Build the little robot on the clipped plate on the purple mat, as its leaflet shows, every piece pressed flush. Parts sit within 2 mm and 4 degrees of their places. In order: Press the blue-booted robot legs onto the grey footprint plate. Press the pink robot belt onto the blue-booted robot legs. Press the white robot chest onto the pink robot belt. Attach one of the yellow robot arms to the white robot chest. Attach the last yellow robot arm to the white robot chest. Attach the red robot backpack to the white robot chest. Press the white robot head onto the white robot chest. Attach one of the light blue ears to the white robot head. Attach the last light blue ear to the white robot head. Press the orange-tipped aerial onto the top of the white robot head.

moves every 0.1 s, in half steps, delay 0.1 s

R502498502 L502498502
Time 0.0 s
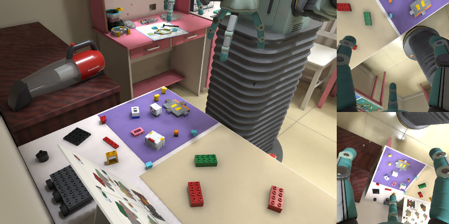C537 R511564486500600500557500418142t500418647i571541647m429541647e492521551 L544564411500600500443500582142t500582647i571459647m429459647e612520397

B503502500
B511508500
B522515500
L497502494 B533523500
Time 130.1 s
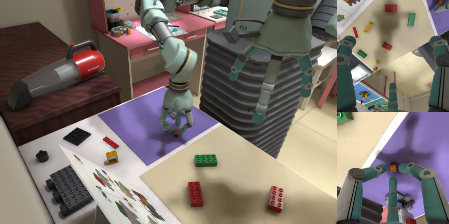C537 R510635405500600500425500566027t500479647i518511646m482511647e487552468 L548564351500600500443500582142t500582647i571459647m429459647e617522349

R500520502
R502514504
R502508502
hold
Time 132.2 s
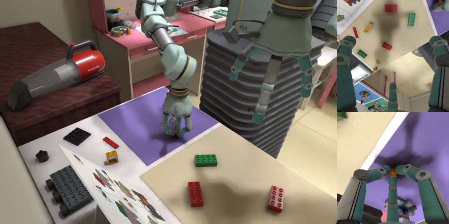C537 R510637405500600500425500566012t500486646i513508646m489506646e487553468 L548564351500600500443500582142t500582647i571459647m429459647e617522349

R504420550500476500500
R505404570500458500500
R504398580500444500500
R503402584500436498500t500506497i494495497m506497497
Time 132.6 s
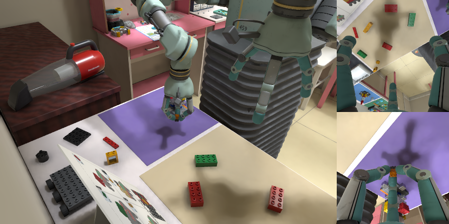C537 R510625413500600499415500553011t500486646i512507646m489506646e484545473 L548564351500600500443500582142t500582647i571459647m429459647e617522349

R503406586500432498500t500507497i493495496m507497496
R504414592500434498500i493494496m508496496
R504420598500434498500i492494496
R506444598500446498500t500507496
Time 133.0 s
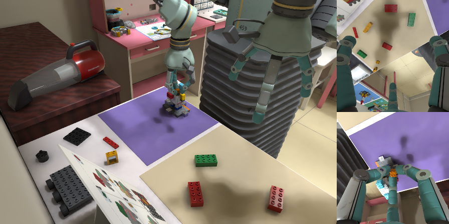C537 R510609428501600499401501515011t500486646i513507646m490506646e479531487 L548564351500600500443500582142t500582647i571459647m429459647e617522349

R505478586500464498500
R504508564
R503522536502494500500t500506497m506496496
R502520514i492494496m505496497
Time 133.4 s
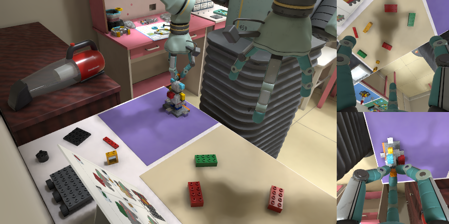C537 R511605442502600498400502494011t500486646i513507646m490506646e475525500 L548564351500600500443500582142t500582647i571459647m429459647e617522349

R501512504i492494495
Rt500507497m506496497
hold
hold
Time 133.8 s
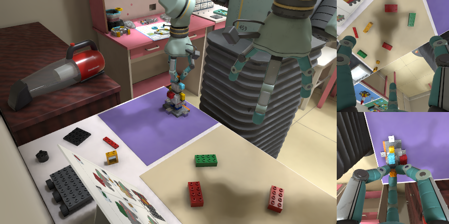C537 R511607443502600499400502494011t500486646i512507646m489506646e475527501 L548564351500600500443500582142t500582647i571459647m429459647e617523349

R501500504498500500500
R501502506496502501500
R503506506
R502506504
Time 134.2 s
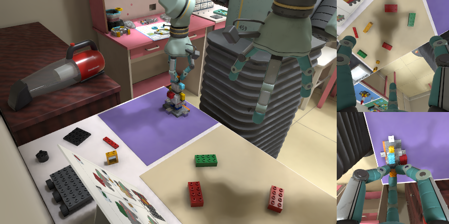C537 R511608443502600498400502494011t500486646i512507646m489506646e475527501 L548564351500600500443500582142t500582647i571459647m429459647e617522349

R502508504
R500508502
hold
Rt500508496m507495496
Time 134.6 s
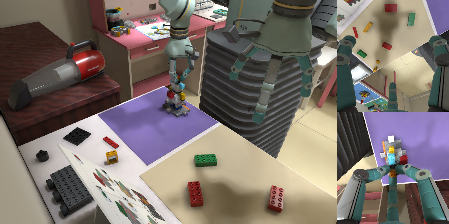C537 R511609443502600498400501495011t500486646i512506645m489506646e474528501 L548564351500600500443500582142t500582647i571459647m429459647e617522349

Rt500509496i491493495m508494495
Rt501510495i490493494m510493494
Rt501511495
hold
R501498504
R501496504
R501494504
R500492502
hold
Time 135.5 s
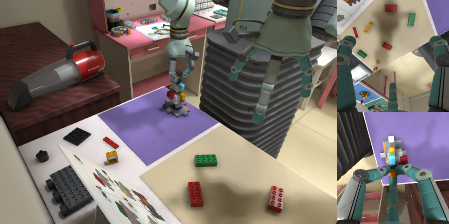C537 R511609443502600498400502495010t500486646i513507645m490506646e474528501 L548564351500600500443500582142t500582647i571459647m429459647e617523349

R502494502
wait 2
Rt501510495i489492494m509493495
Rt501508496i492493495m507494496
R500496502t500503499i497498499m502498499
R500498502t500499500i501500500m499500500
R500496502t500498500i502501500m498501500
R501492504t500497499i503501499m497502499
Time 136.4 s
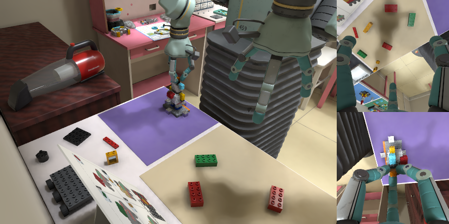C537 R511609443502600498400502495013t500485646i514508646m488507646e474528501 L548564351500600500443500582142t500582647i571459647m429459647e617522349

R501484504
R501476504i501501500
R502472502t500499501m497501501
R502474502t500499501i501501501m497501501
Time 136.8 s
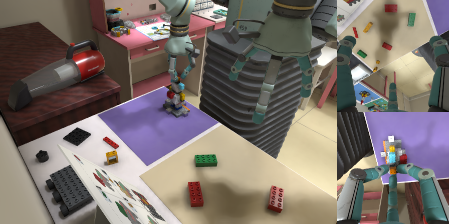C537 R511606443502600498400501495018t500482645i516509646m486508645e475527502 L548564351500600500443500582142t500582647i571459647m429459647e617522349

R500484502502500502500t500499501m498501501
Rt500503501i498499501m503499501
R500498502502500504500t500505500i497498500
R500500502502500502500t500505500i496498500m504498500
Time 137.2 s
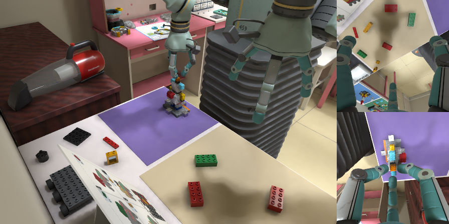C537 R511604443501600499400501495019t500483647i516509647m485509647e475525502 L548564351500600500443500582142t500582647i571459647m429459647e617522349

Rt500506500i495498500m505497500
Rt500504500i496498500
Rt500501500i498499500m501499500
Rt500504498i495497498m505497497
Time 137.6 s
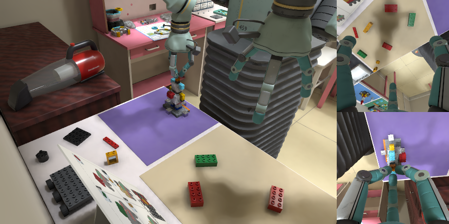C537 R511604443500600500400500495007t500489647i511506647m490506647e476524501 L548564351500600500443500582142t500582647i571459647m429459647e617522349

Rt500504500i497498500m504498500
Rt500505500i496498500m504498500
Rt500504501i497498501m503498501
Ri496497500m504497500
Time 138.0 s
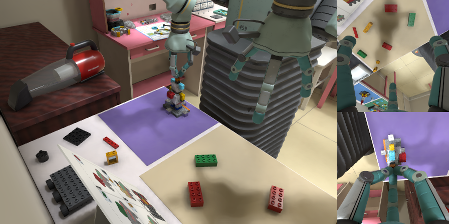C537 R511604443500600500400500495001t500493647i508505647m493505647e476524501 L548564351500600500443500582142t500582647i571459647m429459647e617522349

R502502502t500504498i497498498m504497498
R502506502t500506497i494496496m507495496
R502510502i494496497
R501510504t500506497i494496497
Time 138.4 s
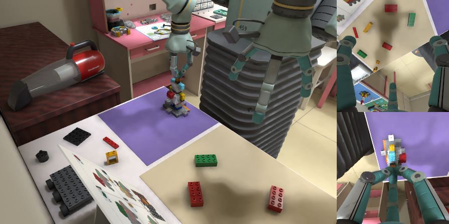C537 R511605443500600500400500495000t500493647i507504647m494504647e476525500 L548564351500600500443500582142t500582647i571459647m429459647e617522349

R501512504
R501516504t500510496i489494494m511493494
R501520504t500514493i485491490m516490490
R499522504i485491490
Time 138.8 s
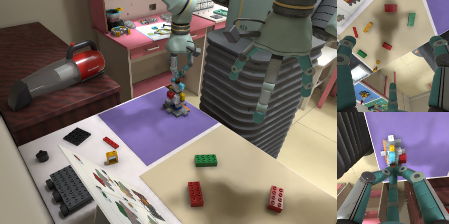C537 R511605443500600499400500495000t500494647i507504647m494504647e475525500 L549564351500600500443500582142t500582647i571459647m429459647e617522349

hold
R499522504
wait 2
R501512504
R501502504t500512493
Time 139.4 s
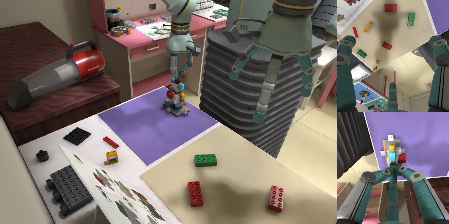C537 R511605443500600499400500495000t500495647i507504647m494504647e475525500 L549564351500600500443500582142t500582647i571459647m429459647e616523349

R501498504t500507495i490494493m510494493
R501494504t500501498i496497497m504497497
R501490504t500489499i508504499m491505499
R502484504t500496500i502501500m497501500
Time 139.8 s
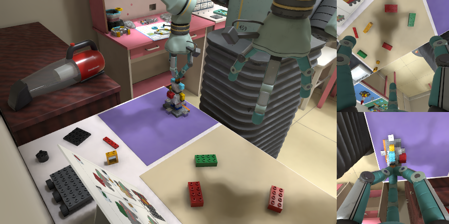C537 R511605443500600500400500495000t500493647i507504647m494504647e476525500 L548564351500600500443500582142t500582647i571459647m429459647e616523349

R502472504t500490500i509505500m491505500
R504458503t500485501i514508501m486508501
R513430508t500478500i520512500m480512500
R524406511t500474500i523514500m476514500
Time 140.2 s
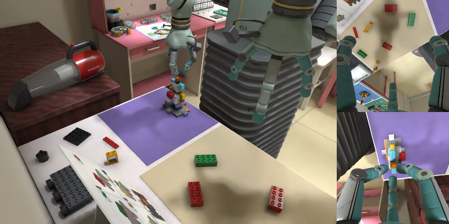C537 R511600443500600500400500495026t500478647i518510646m482510647e476523501 L548564351500600500443500582142t500582647i571459647m429459647e617522349

R528400515t500481500i518511500m482511500
R528414515
R520440512502500500500
R511462509m498501500
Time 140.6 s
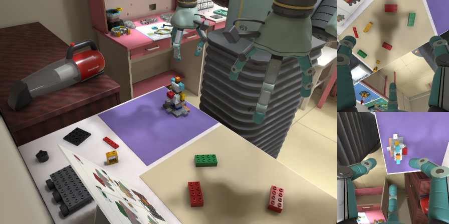C537 R516584445500600499400500495072t500456647i538522647m462522647e480513505 L548564351500600500443500582142t500582647i571459647m429459647e617522349

R505480505
hold
hold
hold
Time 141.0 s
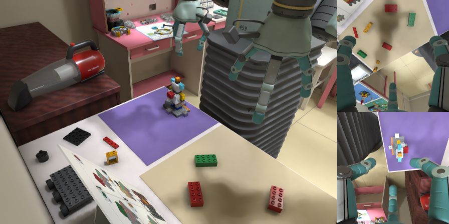C537 R516581446500600500400500494074t500455647i539523647m461523647e481510505 L548564351500600500443500582142t500582647i571459647m429459647e617522349

hold
hold
hold
hold
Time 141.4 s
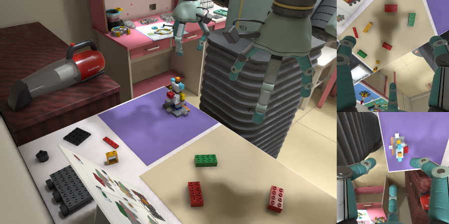C537 R516581446500600500400500495074t500455647i539523647m461523647e481510505 L548564351500600500443500582142t500582647i571459647m429459647e617522349

hold
hold
hold
hold
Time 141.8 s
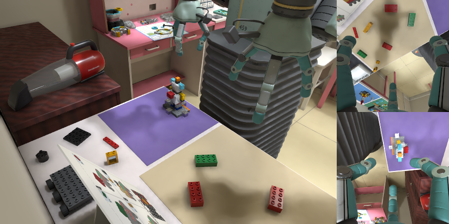C537 R516581446500600500400500495074t500455647i539523647m461523647e481510505 L548564351500600500443500582142t500582647i571459647m429459647e617522349

done
